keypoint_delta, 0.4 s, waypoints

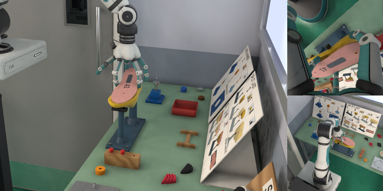R -51 458 1294, 0 100 -1, 96 0 -27, 158, tips 0 -119 127, 66 -22 147, 46 64 147, -39 61 146, -52 -17 147. Base. Camera 1521, 1 37 93, 100 -3 0

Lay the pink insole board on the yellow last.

R502502500502501504499501495t500500501i500500500m503503500r500493501l503501500 B500500500
